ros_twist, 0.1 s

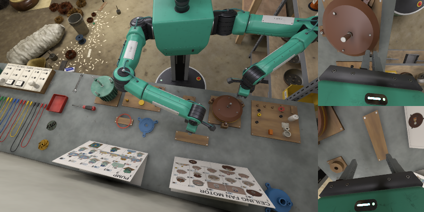R 632 46 935, 0 0 -100, 93 -36 0, 80. L 439 331 920, 0 1 -100, -93 36 0, 8. Base. Camera 864 -38 1810, -38 -11 -92, -2 99 -12

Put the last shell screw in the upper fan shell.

right_twist: {linear: {x: 0.000, y: 0.000, z: 0.000}, angular: {x: 0.00, y: 0.00, z: 0.00}}
right_gripper: {position: 0.080}
left_twist: {linear: {x: -0.025, y: -0.204, z: 0.054}, angular: {x: -0.02, y: 0.01, z: -0.53}}
left_gripper: {position: 0.000}
cmd_vel: {linear: {x: 0.000, y: 0.000}, angular: {z: 0.00}}
